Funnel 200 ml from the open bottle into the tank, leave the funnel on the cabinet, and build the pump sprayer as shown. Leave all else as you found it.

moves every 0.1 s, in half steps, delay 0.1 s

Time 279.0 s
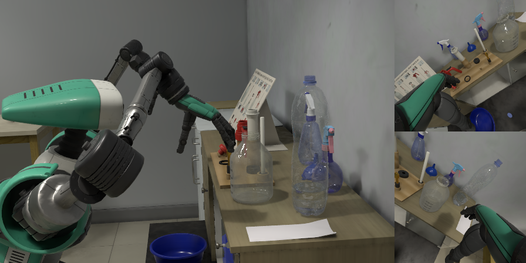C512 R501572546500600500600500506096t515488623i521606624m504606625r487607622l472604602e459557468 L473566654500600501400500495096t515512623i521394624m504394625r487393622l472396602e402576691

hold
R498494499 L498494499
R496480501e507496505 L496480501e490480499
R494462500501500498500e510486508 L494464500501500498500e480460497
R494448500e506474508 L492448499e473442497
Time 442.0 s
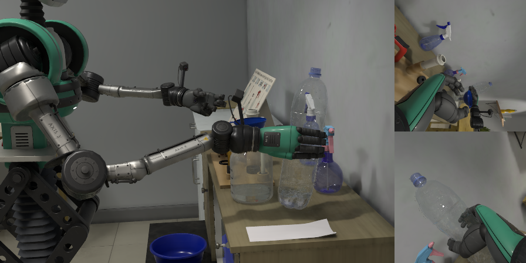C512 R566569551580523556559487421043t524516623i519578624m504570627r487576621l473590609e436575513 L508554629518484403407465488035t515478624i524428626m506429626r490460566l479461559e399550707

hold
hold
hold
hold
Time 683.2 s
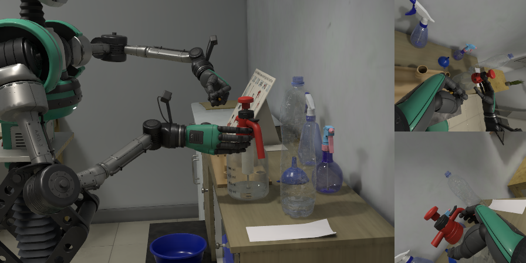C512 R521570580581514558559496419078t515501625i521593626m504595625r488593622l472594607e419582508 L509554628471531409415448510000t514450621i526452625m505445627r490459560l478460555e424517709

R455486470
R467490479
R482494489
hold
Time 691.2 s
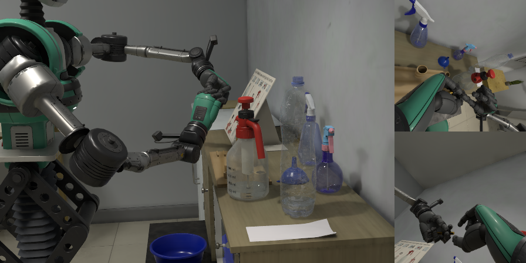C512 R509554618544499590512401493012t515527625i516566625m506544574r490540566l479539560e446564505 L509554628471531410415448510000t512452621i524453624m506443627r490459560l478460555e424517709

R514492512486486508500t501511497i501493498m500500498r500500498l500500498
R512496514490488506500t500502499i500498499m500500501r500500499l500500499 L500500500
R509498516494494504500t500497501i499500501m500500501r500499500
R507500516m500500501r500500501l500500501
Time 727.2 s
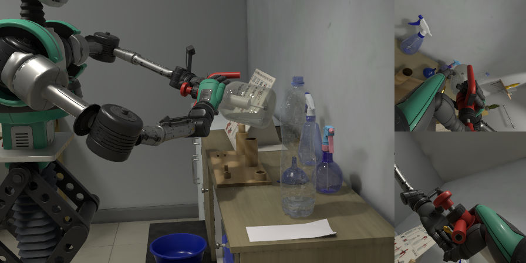C512 R512551626539522589505402522053t521492624i514567625m505553599r488550597l480553599e456551504 L507548624496505400403475502096t515537606i524370607m501370608r487369604l469375583e415516712

hold
R498498500
hold
hold
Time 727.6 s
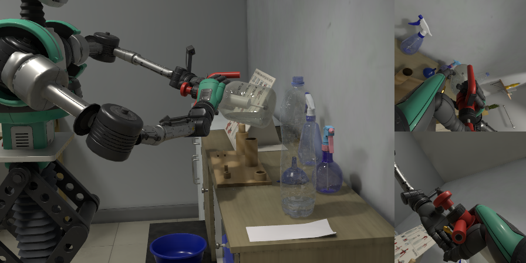C512 R512551626539522589504403522053t521492624i514567625m505553599r488550597l480553599e456551503 L507548624496505400403475502096t515537606i524370607m501370608r487369604l469375583e415516712

hold
R498496500 Lt500500501
hold
R496496500
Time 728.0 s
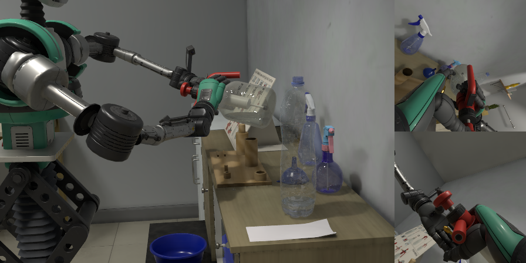C512 R512550626539522589504403522053t521492624i514567625m505553599r488550597l480553599e456551504 L507548624496505400403475502096t515537606i524370607m501370608r487369604l469375583e415516712

hold
Lt499499500
Li476497492
R496492492
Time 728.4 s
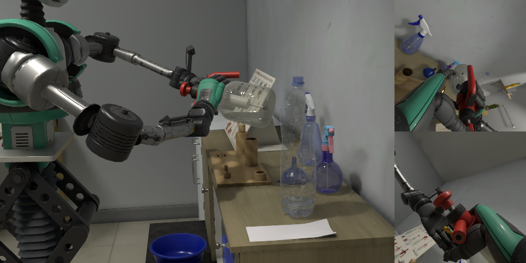C512 R511550626539522589504403522053t521492624i514567625m505553599r488550597l480553599e456551503 L507548624496505400403475502096t515537606i524370607m501370608r487369604l469375583e415516712

R493488482 Lt500499500
R491486474
R491488472 Lt501500500
R493490472502502500500
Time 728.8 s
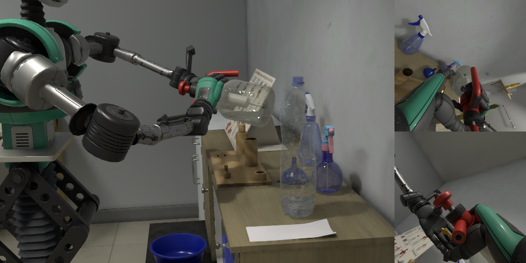C512 R510549622539522589504403522053t521492624i514567625m505553599r488550597l480553599e455550500 L507548624496505400403475502096t515536606i524371607m501370608r487369604l469375583e415516712

R499492470506504504500e487500482
R505498474510508508500e486508488
R511502478512510510500
R515506482514512510500
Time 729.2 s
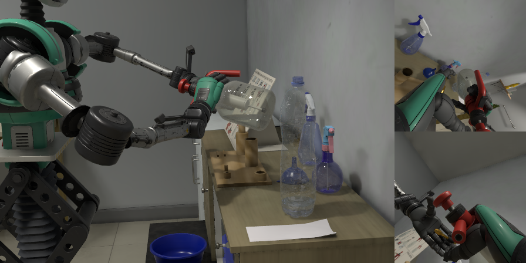C512 R511548616542519589510402516053t521492624i514567625m505553599r488550597l480553599e452551496 L507548624496505400403475502096t515536606i524371607m501370608r487369604l469375583e415516712

R517504483516512511500
R515506484516512511500
R515506484514512512500 Li476496492
R517504485514512512500
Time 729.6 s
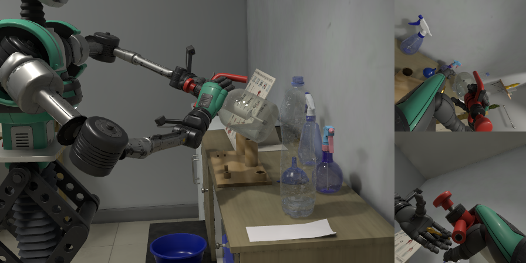C512 R515550613548512587521402503053t521492624i514567625m505553599r488550597l480553599e448556497 L507548624496505400403475502096t515536606i524371607m501370608r487369604l469375583e415516712

R517504485516512513500
R515506484516512511500
R515506484516512511500
R515506484514512512500
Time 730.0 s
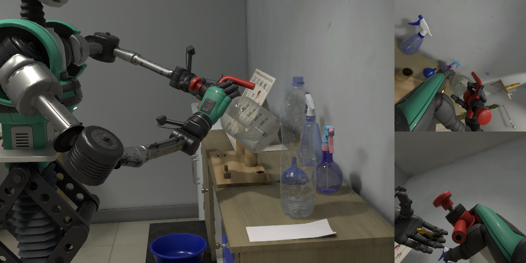C512 R519551610554507584530405489053t521492624i514567625m505553599r488550597l480553599e445562500 L507548624496505400403475502096t515536606i524370607m501370608r487369604l469375583e415516712

R515504484514512512500
R515504484514512512500e492514512 Lm523510503
R517504483516512513500e494514512
R517504485516512513500e492516514
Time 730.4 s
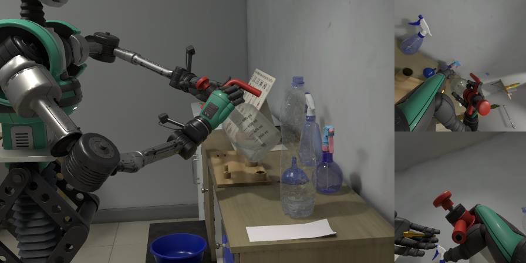C512 R523552606560503580538411475053t521492624i514567625m505553599r488550597l480553599e443566502 L507548624496505400403475502096t515536606i524370607m501370608r487369604l469375583e415516712

R515506484514512512500e489518516
R515502484514512512500e489514516
R515504484516510513500e491514516
R517504485516512513500e493514518
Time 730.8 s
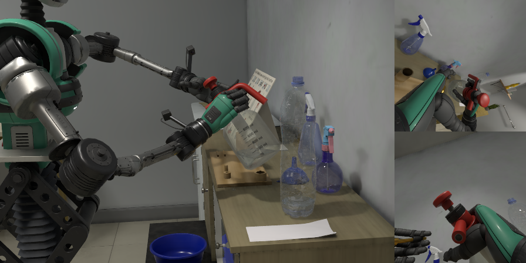C512 R527553603566500575544419461053t521492624i514567625m505553599r488550597l480553599e440569505 L507548624496505400403475502096t515536606i524370607m501370608r487369604l469375583e415516712

R516506487516512513500e493516518
R517502485516512513500e493514518
R515506484514512514500e491512518 Li476497492
R515502484514512514500e493510518
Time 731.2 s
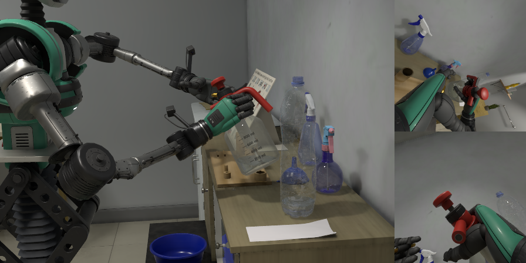C512 R531555599572498569548429448053t521492624i514567625m505553599r488550597l480553599e439572509 L507548624496505400403475502096t515536606i524370607m501370608r487369604l469375583e415516712

R514504486516512513500e495512520
R517504485516512513500e495512520
R517504485516512515500e495510520
R517502485516512515500e495508520 Li476497491
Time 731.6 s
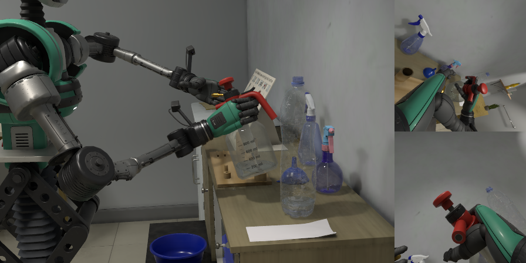C512 R534556596578498563550441436053t521492624i514567625m505553599r488550597l480553599e437575513 L507548624496505400403475502096t515536606i524370607m501370608r487369604l469375583e415516712

R514504486516512515500e497508520
R515504484516512513500
R515502484516512513500
R517504485516510515500
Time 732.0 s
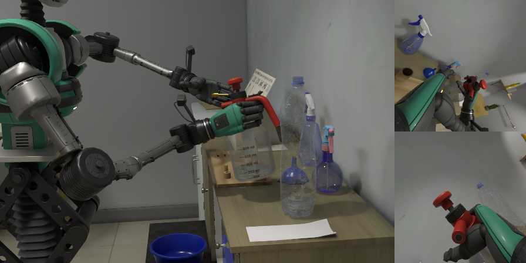C512 R538558593583499556549454426053t521492624i514567625m505553599r488550597l480553599e437576517 L507548624496505400403475502096t515536606i524371607m501370608r487369604l469375583e415516712

R517502485516510515500
R517504485516512515500
R514506486516512515500 Li476495492
R510514490512510510500
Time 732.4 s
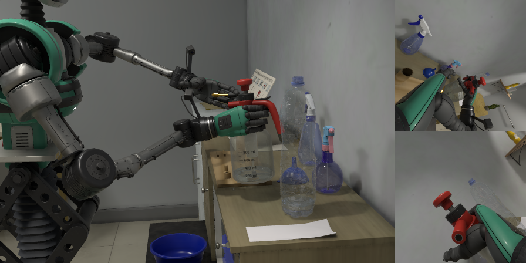C512 R542559589587501549547469417053t521492624i514567625m505553599r488550597l480553599e436578522 L507548624496505400403475502096t515536606i524371607m501370608r487369604l469375583e415516712

R506522494506506506500
R502526496502502504500
R500524498500500504500
R498514500500500504500
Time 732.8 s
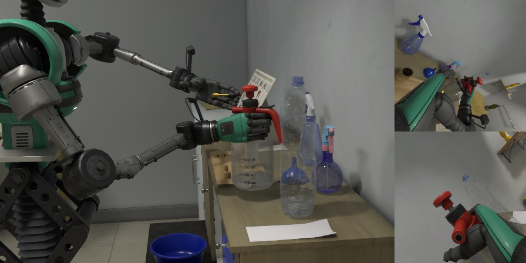C512 R544564588589503546545474415053t521492624i514567625m505553599r488550597l480553599e436578525 L507548624496505400403475502096t515536606i524370607m501369608r487369604l469375583e415516712

Lm523510504
R498498502500500502500
hold
Lm523511504
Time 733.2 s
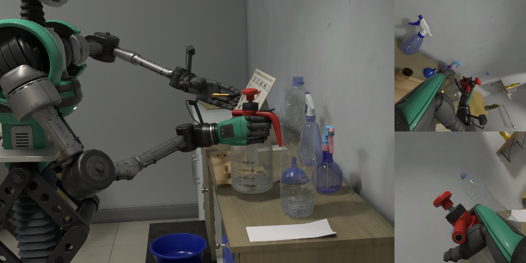C512 R544566588589503546546475415053t521492624i514567625m505553599r488550597l480553599e435579525 L507548624496505400403475502096t515536606i524370607m501369608r487369604l469375583e415516712

R498498498500500502500 Li476497492
hold
Lm523512504
R500496500 Li476497492
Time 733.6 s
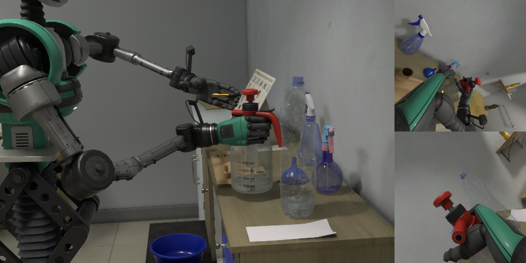C512 R544566588589504546546475414053t521492624i514567625m505553599r488550597l480553599e435579525 L507548624496505400403475502096t515536606i524370607m501369608r487369604l469375583e415516712

R500500500
R500506500 Lm522512504
R498514500
R498516500
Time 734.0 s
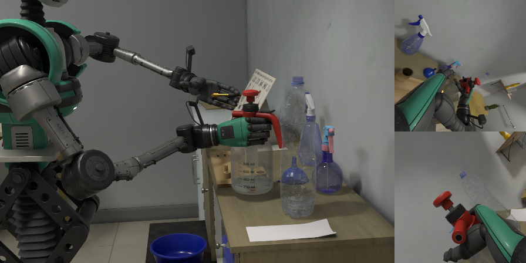C512 R544567588589504546546475414053t521492624i514567625m505553599r488550597l480553599e435579525 L507548624496505400403475502096t515536606i524370607m501369608r487369604l469375583e415516712

R498516502
R498514502
R498512500 Li476497491
hold
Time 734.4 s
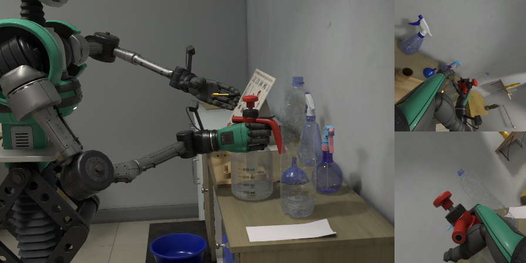C512 R544571588589504546546475414053t521492624i514567625m505553599r488550597l480553599e434579525 L507548624496505400403475502096t515536606i524370607m501370608r487369604l469375583e415516712

hold
hold
R500502500500500500500t496510502i501495499m501491478r502490472l501486464
Rt495507502i501504501m501493489r502490477l500486461 Li476495491
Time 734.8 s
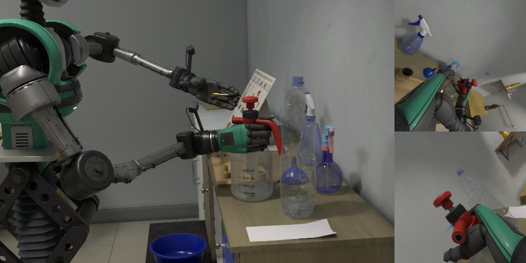C512 R544571588589503546546476414053t521492624i514567625m505553599r488550597l480553599e434579525 L507548624496505400403475502096t515536606i524372607m501370608r487369604l469375583e415516712

Rt495503501i501517502m500503507r501494495l502485476 Lm523511504
Rt495500501i504531501m499527523r499515519l500496498
Rt495501501i503529500m498551525r498539526l495522510
Rt496500500i505524498m499547517r499549523l492544505
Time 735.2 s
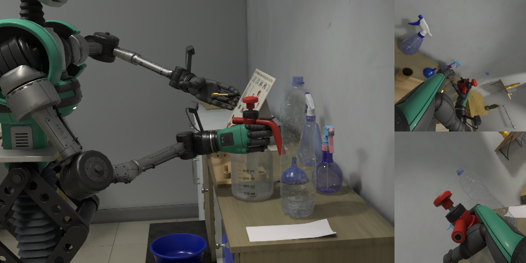C512 R543571588588503546546476414064t520488623i513577627m504557608r488551600l479555600e434579525 L507548624496505400403475502096t515536606i524371607m501370608r487369604l469375583e415516712

Rt497499499i509515497m501536504r498545509l493539500
Ri508509497m502523498r501518499l494528493
Ri507509497m501516497r501510498l498514493
Rt500499500i506506498m500512498l500507496
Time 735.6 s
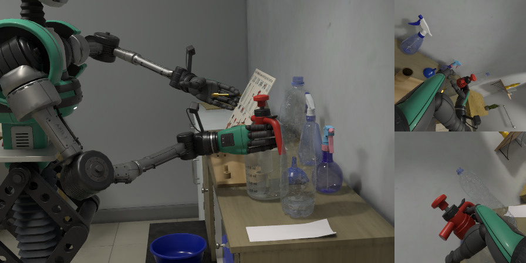C512 R544572588589504546546476414096t515488623i519605624m505605626r487602622l472603603e434579525 L507548624496505400403475502096t515536606i524371607m501370608r487369604l469375583e415516712

Ri506504499l499503498 Li475495492
Rl499502499
Rm499502499
Ri504500500m499500500l499499501
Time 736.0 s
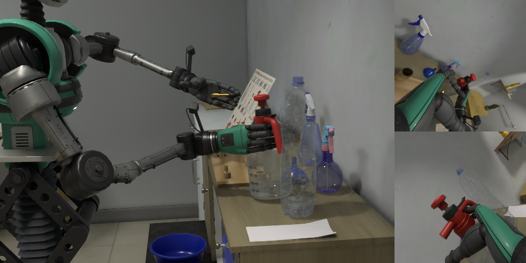C512 R544572588589503546546476414096t515488623i522609623m505614624r488607622l472609599e434579525 L507548624496505400403475502096t515536606i524369607m501370608r487369604l469375583e415516712

Rm499498500l499497502
Ri503500500m499496500l499498501 Li476497491
Rm499495501
Ri502501500m500495501l498500500 Li476497491
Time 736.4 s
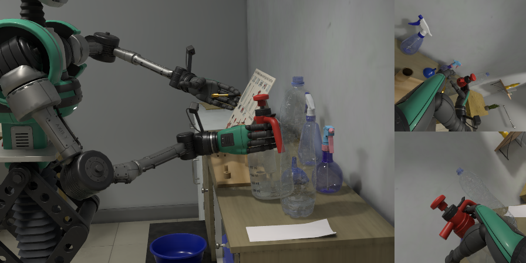C512 R544572588589503546546476414096t515488623i522607624m504612624r488607622l472607600e434579525 L507548624496505400403475502096t515536606i524370608m501370608r487369604l469375583e415516712

Rl499498501
Rl499498502 Li476496490
Ri501500500m500499500
Ri501500500l500497502
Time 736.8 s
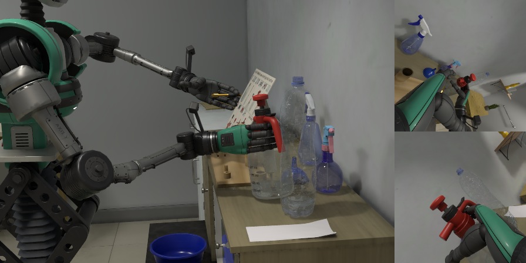C512 R544571588589503546546476414096t515488623i523607624m504607625r488607622l471607601e434579525 L507548624496505400403475502096t515536606i524372608m501370608r487369604l469375583e415516712

Rl500497501
Ri501501499l501496501 Li476494490
Ri501502499l500499500
Ri501502499l500501499
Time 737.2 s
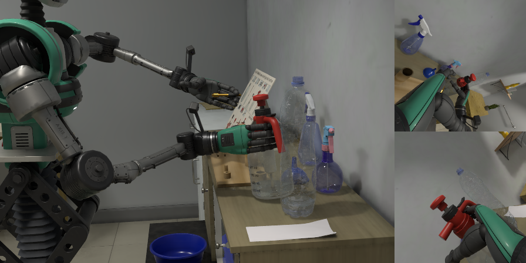C512 R544571588589503546546476414096t515488623i522605624m504607625r488607622l471604602e434579525 L507548624496505400403475502096t515536606i524372608m501370608r487369604l469375583e415516712

Ri501503499l501496502 Li476494490
Rl502495503
Rl502494504
Ri501501499l500497502
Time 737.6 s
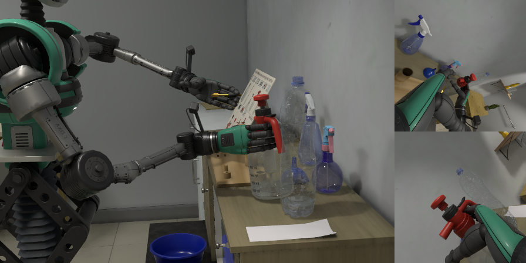C512 R544572588589503546546476414096t515488623i521605624m504607625r488607622l473602603e434579525 L507548624496505400403475502096t515536606i524370607m501369608r487369604l469375583e415516712

Rl500494503
Ri502501500l500494502
Ri502500500
Ri503499501
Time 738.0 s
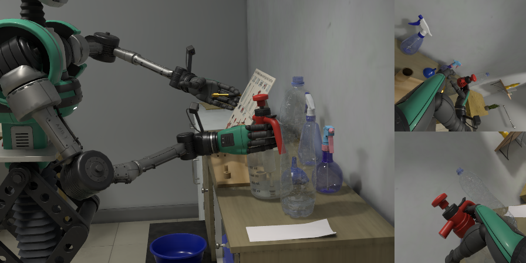C512 R544572588589503546546476414096t515488623i520602624m504607625r488607622l473599605e434579525 L507548624496505400403475502096t515536606i524370607m501369608r487369604l469375583e415516712

Ri503498500l500498501
Ri503499500 Lm522512504
Ri503499500l500497502
Ri503500500
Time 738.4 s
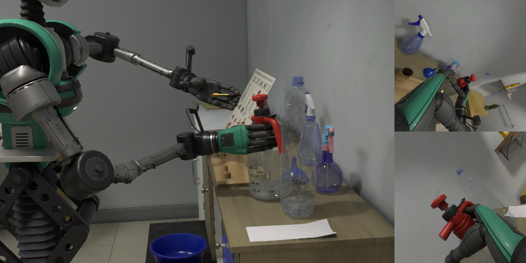C512 R544572588589503546546476414096t515488623i520597626m504606625r488607622l474597605e434579525 L507548624496505400403475502096t515536606i524370607m501369608r487369604l469375583e415516712

Ri503500501m500501500
Ri502500501l500497501
Ri502499501l500497501
Rm500504499
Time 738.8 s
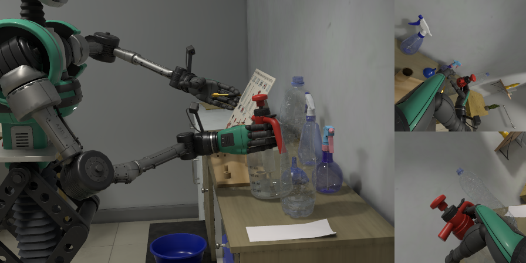C512 R544572588589503546546476414096t515488623i521597626m504604626r488607622l474596606e434579525 L507548624496505400403475502096t515536606i524370607m501370608r487369604l469375583e415516712

Rm500505499l500499500
Ri502499500l499500500
Ri502500500m500506499l499501499
Rl499501499
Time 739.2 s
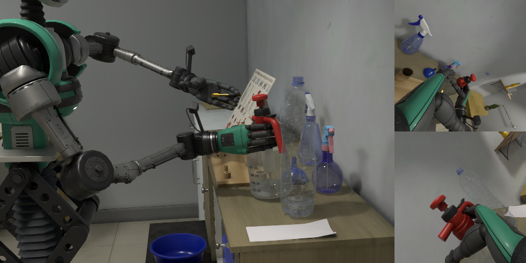C512 R544571588589503546546476414096t515488623i521597626m504604626r488607622l474596606e434579525 L507548624496505400403475502096t515536606i524370607m501370608r487369604l469375583e415516712

Ri502501500m499505499l500501500 Li475495491
Lm522512505
Ri502500500
Rm499504498
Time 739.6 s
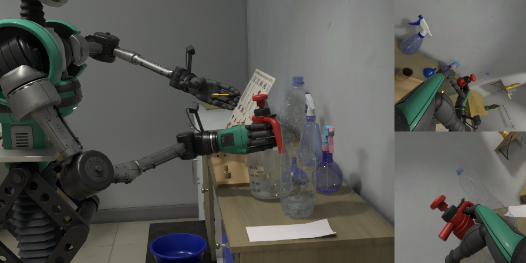C512 R544571588589503546546476414096t515488623i521599626m504606626r488607622l474598605e434579525 L507548624496505400403475502096t515536606i524370607m501369608r487369604l469375583e415516712

Ri502500500l499498500
Rl499499500
hold
hold
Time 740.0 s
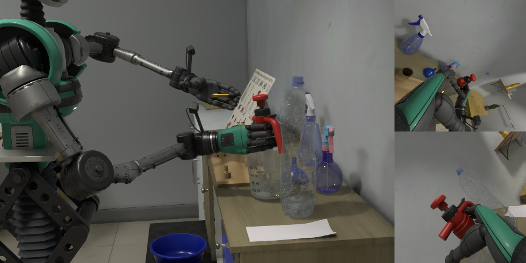C512 R544572588589503546546476414096t515488623i521599626m504607625r488607622l474598605e434579525 L507548624496505400403475502096t515536606i524370607m501369608r487369604l469375583e415516712

Li476496491
Li476497491
Ri502499500l499499501
Rl499498501
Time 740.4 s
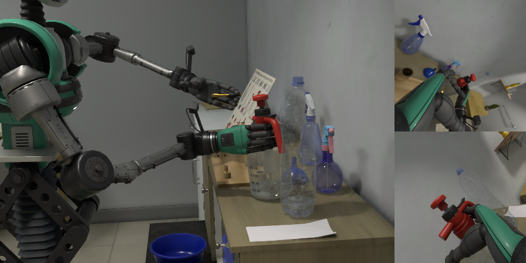C512 R544572588589503546546476414096t515488623i521599626m504607625r488607622l474598605e434579525 L507548624496505400403475502096t515536606i524371608m501370608r487369604l469375583e415516712

Ri502498500 Li476495490
hold
Rm499503500l499498501
Ri502499501l499498501
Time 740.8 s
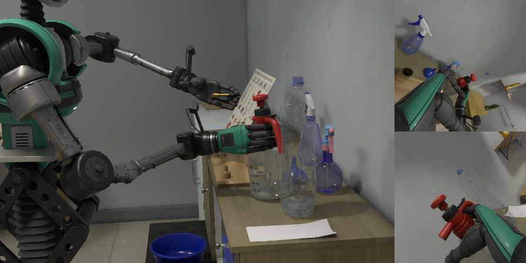C512 R544572588589503546546476414096t515488623i521597626m504607625r488607622l473598605e434579525 L507548624496505400403475502096t515536606i524371608m501370608r487369604l469375583e415516712

Ri502499501 Li476494490
Ri502498501m500502499l499497501
Rm500502499 Lm522512504
Li476494490
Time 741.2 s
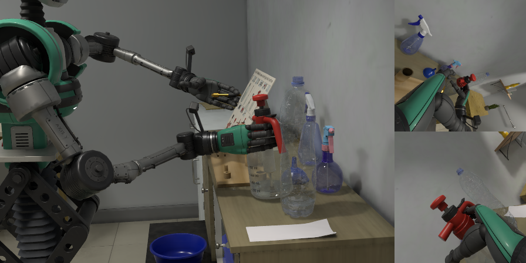C512 R544571588589503546546476414096t515488623i521597626m504606626r488607622l473596605e434579525 L507548624496505400403475502096t515536606i524371607m501370608r487369604l469375583e415516712

hold
hold
Ri502499500l500498501
hold
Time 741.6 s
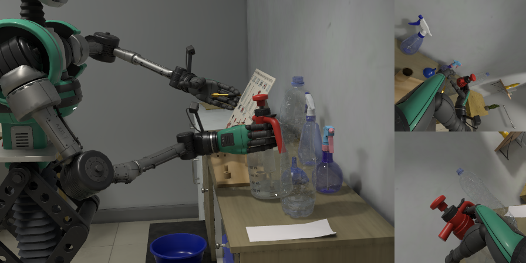C512 R544571588589503546546476414096t515488623i521597626m504606626r488607622l473596606e434579525 L507548624496505400403475502096t515536606i524370607m501370608r487369604l469375583e415516712

Ri502500500
Li476495490
Rl499497501
Li476496490
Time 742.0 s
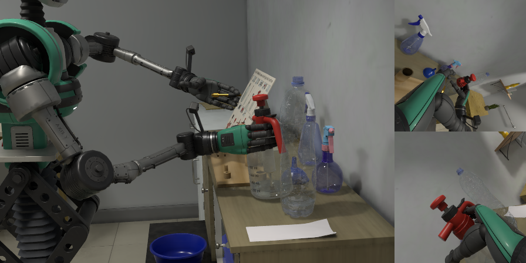C512 R544571588589503546546476414096t515488623i521597626m504606626r488607622l474596606e434579525 L507548624496505400403475502096t515536606i524370607m501370608r487369604l469375583e415516712

hold
hold
Rm500504498 Li476494490
hold
